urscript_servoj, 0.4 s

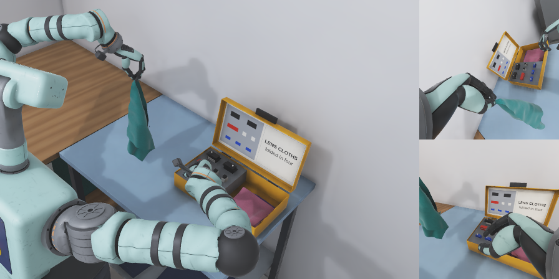R joints 90 91 -92 132 53 -23 115, 460 -154 1001, 0 71 -71, 100 0 0, 23, tips 13 26 104, 18 53 105, 3 70 105. L joints 107 69 -64 105 119 -87 60, 511 126 1172, 0 0 -100, -86 50 0, 0, tips 11 -39 102, 17 -47 105, 4 -42 103. Torso joints 226. Base. Camera -219 -754 1910, 60 47 -65, 65 -76 6
servoj([1.5674, 1.5803, -1.6078, 2.3025, 0.9303, -0.3990, 2.0073]) # right
rq_move(182) # right
set_thumb([0.013, 0.026, 0.104]) # right
set_index([0.018, 0.053, 0.105]) # right
set_middle([0.003, 0.070, 0.105]) # right
servoj([1.8715, 1.2050, -1.1257, 1.8313, 2.0770, -1.5234, 1.0450]) # left
rq_move(255) # left
set_thumb([0.011, -0.039, 0.102]) # left
set_index([0.017, -0.047, 0.105]) # left
set_middle([0.004, -0.042, 0.103]) # left
set_torso([0.226])
set_base([0.000, 0.000, 0.0000])

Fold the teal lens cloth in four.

rq_move(183) # right
set_thumb([0.013, 0.025, 0.104]) # right
set_middle([0.003, 0.069, 0.105]) # right
set_thumb([0.015, -0.051, 0.096]) # left
set_index([0.017, -0.034, 0.100]) # left
set_middle([0.004, -0.040, 0.101]) # left
